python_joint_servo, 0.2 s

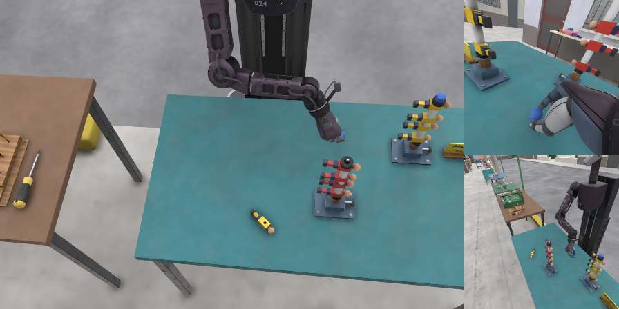R joints 38 1 -85 87 6 -56 88, 379 230 57, -11 44 -89, 97 25 0, 10, tips 13 22 105, 13 53 106, 6 36 58, -8 34 51, -18 33 47. Torso joints 686. Base. Camera 1130 43 1394, -45 -11 -89, -7 99 -8
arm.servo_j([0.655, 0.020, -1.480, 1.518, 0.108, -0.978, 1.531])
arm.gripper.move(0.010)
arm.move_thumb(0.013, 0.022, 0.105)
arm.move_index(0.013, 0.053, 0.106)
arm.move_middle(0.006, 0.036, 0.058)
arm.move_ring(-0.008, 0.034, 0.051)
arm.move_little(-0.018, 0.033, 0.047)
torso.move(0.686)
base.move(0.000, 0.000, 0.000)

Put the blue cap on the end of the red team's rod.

arm.servo_j([0.768, 0.059, -1.435, 1.623, 0.245, -1.068, 1.495])
arm.gripper.move(0.000)
arm.move_thumb(0.014, 0.026, 0.104)
arm.move_index(0.014, 0.048, 0.104)
arm.move_middle(0.006, 0.036, 0.059)
arm.move_ring(-0.008, 0.035, 0.051)
